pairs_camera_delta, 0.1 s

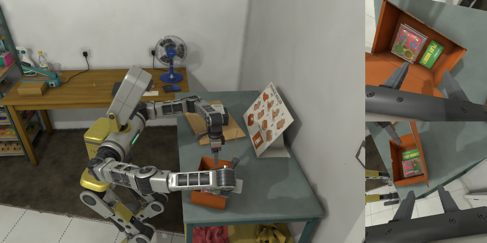R 173 265 1126, 14 36 92, 96 16 -21, 49. L 157 172 1396, 4 87 50, -2 -50 87, 72. Base. Camera 1131, 0 -81 -59

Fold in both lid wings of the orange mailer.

R: position x=+0 y=+0 z=+0 | L: position x=+13 y=-49 z=+35 rotation rx=-3.8 ry=-10.0 rz=-5.8 grip=-12
